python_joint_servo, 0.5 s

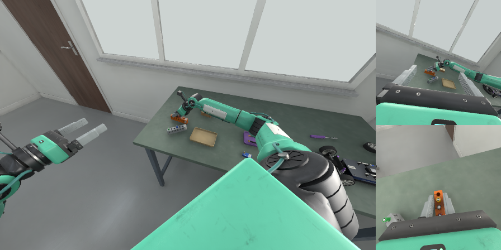R joints 42 53 -44 87 -108 48 -13, 728 -358 848, 60 37 -71, 53 -85 0, 24. L joints 37 37 -31 131 -112 42 13, 522 41 1129, 44 -90 -7, -87 -44 22, 110. Torso joints 610. Camera 122 -48 1404, 59 -41 -70, -57 -82 0
right.servo_j([0.736, 0.920, -0.776, 1.517, -1.883, 0.836, -0.226])
right.gripper.move(0.024)
left.servo_j([0.650, 0.650, -0.535, 2.282, -1.962, 0.742, 0.221])
left.gripper.move(0.110)
torso.move(0.610)

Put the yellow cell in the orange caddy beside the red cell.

right.servo_j([0.777, 1.001, -0.740, 1.620, -1.845, 0.922, -0.170])
left.servo_j([0.650, 0.650, -0.535, 2.283, -1.964, 0.742, 0.222])
